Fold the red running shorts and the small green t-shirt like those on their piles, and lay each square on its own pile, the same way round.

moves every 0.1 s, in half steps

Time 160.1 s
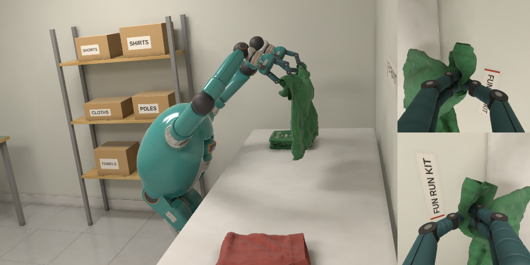C515 R588570697580553471450585518000t500496641i512508645m488508645e494583676 L613569765580553471550415482000t500505643i512493646m488492646e562576847

hold
hold
hold
hold
hold
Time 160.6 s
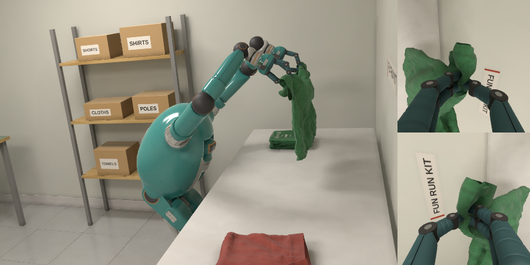C515 R588570697580553471450585518000t500496641i512508645m488508645e494583676 L613569765580553471550415482000t500505643i512493646m488492646e562576847

hold
hold
hold
hold
hold
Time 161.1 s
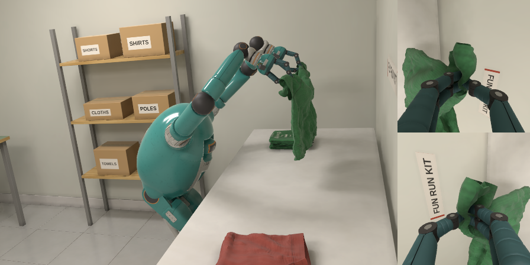C515 R588570697580553471450585518000t500496641i512508645m488508645e494583676 L613569765580553471550415482000t500505643i512493646m488492646e562576847

hold
hold
hold
hold
hold
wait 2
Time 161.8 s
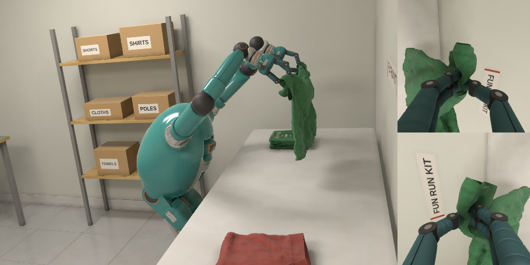C515 R588570697580553471450585518000t500496641i512508645m488508645e494583676 L613569765580553471550415482000t500505643i512493646m488492646e562576847

R506500496501500498500 L506500500
R510500491499500497500 L512498502499500497500
R512498485499500497500 L518498503
R515498482500500496500 L522498504500500496500
R516498481498500495500 L526500504500500496500
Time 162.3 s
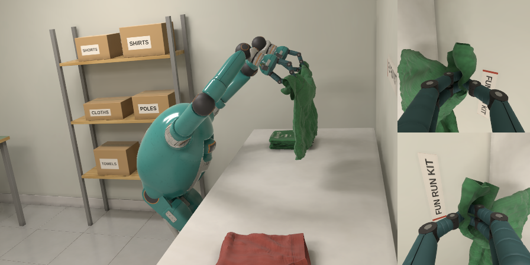C515 R591570694581551471452586518000t500496641i512508645m488508645e494584676 L617569766581551471548414482000t500505643i512493646m488492646e562577847

R517498479498500495500 L526500504498500495500
R519498479498500495500 L526498506498500495500
R518498481498500495500e498500499 L526496506498500495500
R515498482 L526498506498500495500
R515496484500500496500 L524498505
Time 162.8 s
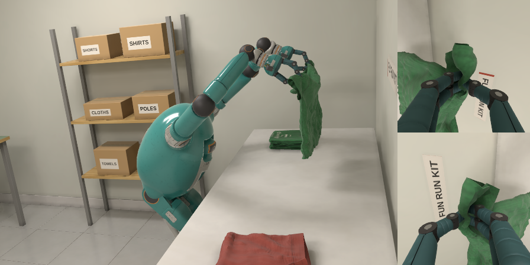C515 R595569689583547470455588516000t500496641i512508645m488507645e494585675 L624568767583547470544412484000t500505643i512493646m488492646e564579848

R514498486500500496500 L518498503500500496500
R511500487 L515498499
R505500493499500497500 L508500501
hold
hold
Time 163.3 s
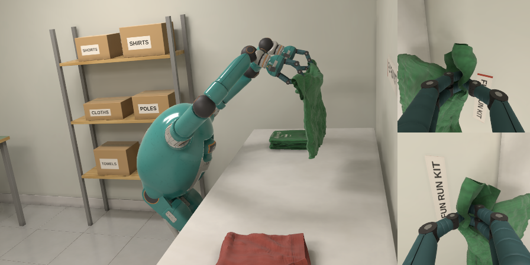C515 R597569687584545470458589515000t500496641i512508645m488507645e495586675 L627568767584546470543411484000t500505643i512493646m488492646e564580848

hold
hold
R501500498
hold
R500500500
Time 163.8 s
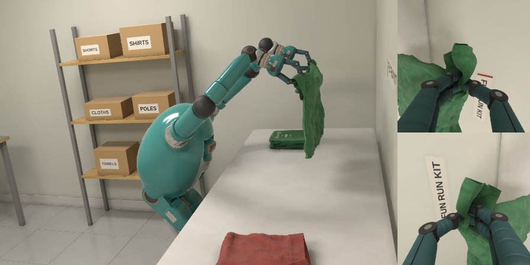C515 R597569686584545470458589515000t500496641i512508645m488507645e495586675 L627568767584546470543411484000t500505643i512493646m488492646e564580848

hold
hold
hold
hold
hold
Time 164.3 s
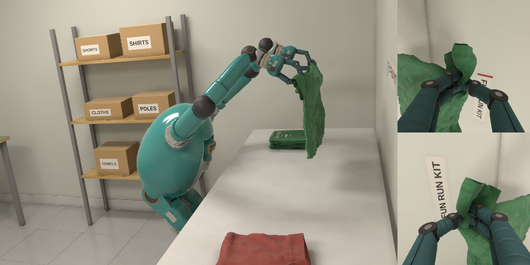C515 R597569687584545470458589515000t500496641i512508645m488507645e495586675 L627568767584546470543411484000t500505643i512493646m488492646e564580848

hold
hold
hold
hold
hold
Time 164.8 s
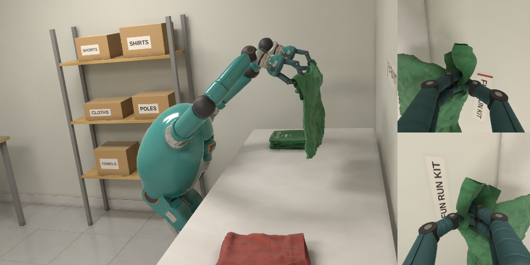C515 R597569687584545470458589515000t500496641i512508645m488507645e495586675 L627568767584546470543411484000t500505643i512493646m488492646e564580848

hold
hold
hold
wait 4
R515502495 L517502496e500498496
R530504488 L532504489499500497500
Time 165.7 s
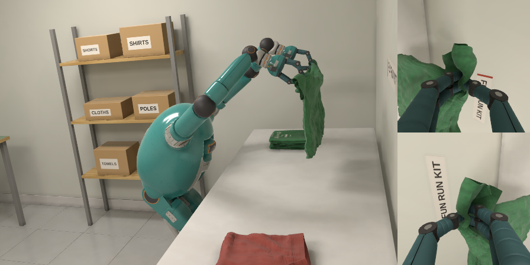C515 R599569686584545470458589515000t500496641i512508645m488507645e495586675 L629568767584545470543411484000t500505643i512493646m488492646e564579848

R540508486499500497500 L540508486
R543510484 L542510486499500497500
R540512486499500497500 L540512486498500495500
R540514486500500496500 L539514487
R540516486498500495500 L539518487500500496500
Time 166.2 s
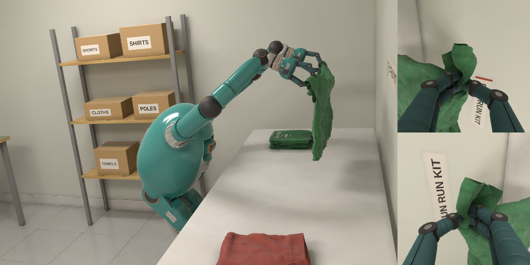C515 R610572682585542470460591515000t500496641i512508645m488507645e501588677 L640571763585543469540410486000t500505643i512493646m488492646e567582843

R540520486498500495500 L540520486500500496500
R536524486 L537522489498500495500
R530524488500500496500 L532526489
R524528492498500495500 L523528492498500495500
R517532494498502495500 L516532493
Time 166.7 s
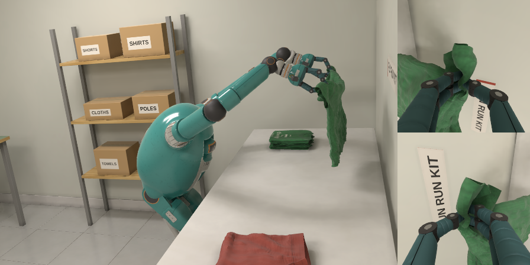C515 R619579679587539469464592513000t500496641i512508645m488507645e505592678 L648578760587539469536408487000t500505643i512493646m488492646e569587840

R508536495500502500500 L510536497500500500500
R503540497501500503500 L504542500501500503500
R501550498502500505500 L502550501502500505500
R500560500503500508500 L500558500503500508500
R501566498503500510500e494514489 L499566502503500510500e508516512
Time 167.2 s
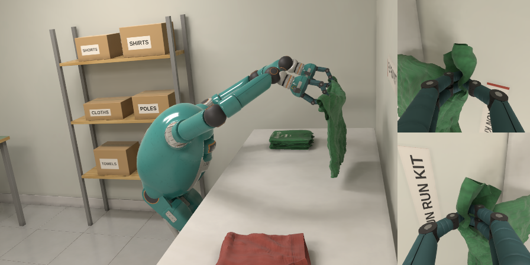C515 R619593678585543469460590515000t500496641i512508645m488507645e505597675 L649592760585543470540410485000t500505643i512493646m488492646e572592842

R498566499503500510500 L499566502503500510500e508516514
R495558502505500510500 L497560503505500510500
R490554505505500510500 L490554505504500512500
R476550508504500512500 L477552510504500512500
R461548513503500514500 L462548515504500512500
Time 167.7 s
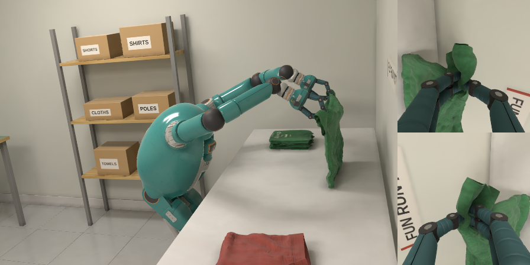C515 R616608679580552471451585518000t500496641i512508645m488507645e503600672 L646608761580552471549415482000t500505643i512493646m488492646e574596845

R448544518506500513500 L447544520505500515500
R440544522506500513500 L438544521505500515500
R436544522505498515500 L434546521506500513500
R436546522505498515500 L436546522506500513500e496500533
R440548522505500515500 L440546522505500515500e495498528
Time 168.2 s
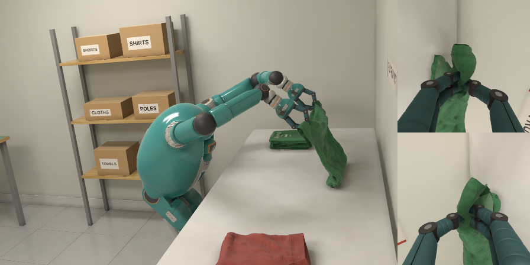C515 R599621685573563474441578521000t500496641i512508645m488507645e494602666 L629620767573563474559422479000t500505643i512493646m488492646e574597854

R443550521505500515500 L443550521505500515500e497502525
R445552519505500515500 L445554519505500515500
R446554518505500515500 L445554519505500515500
R448552518506500513500 L445552519505500515500
R448554518506500513500 L445552519505500515500
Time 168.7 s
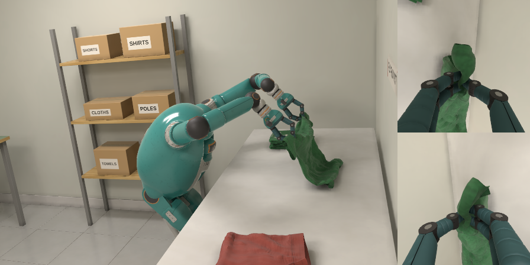C515 R584635691565573477432569525000t500496641i512508645m488507645e486604662 L614635773565573477568431475000t500505643i512493646m488492646e574599860

R447552520503500514500e477498493 L448550518505500515500
R447550520503500514500e479498494 L448550518505500515500
R448544518505500515500 L447548520505500515500
R449544516507500516500 L448544518506500513500
R449540516505500515500 L448540518505500515500m500519490e498502510
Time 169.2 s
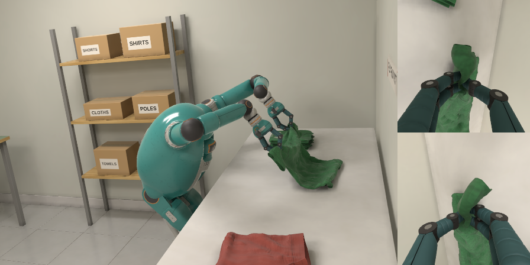C515 R569648696555581480424558528000t500496641i512508645m488507645e480605660 L599648778555581480576442472000t500505643i512493646m488492646e574602864

R448540518505500515500 L449540516505500515500e499502508
R450538519505500515500 L450538517505500515500e500506504
R452538518505500515500 L450536517507500516500e501504503
R455534517505500515500 L453532516505500515500
R456532515505500515500 L455532517505500515500
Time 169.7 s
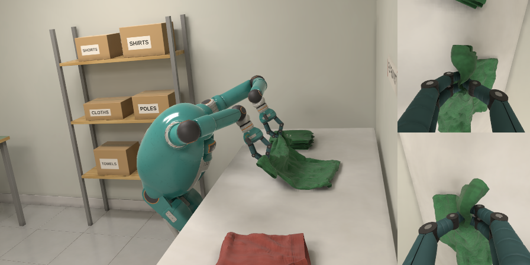C515 R556658701544589484417546530000t500496641i512508645m488507645e477606659 L586658783544589484583454470000t500505643i512493646m488492646e574602865

R456530513506500513500 L457530516505500515500
R460528514504500512500 L460528514504500512500
R463526513504500512500 L462526515505500510500
R465526512504500512500 L464524514505500510500
R465524512505500510500 L465522512504500512500
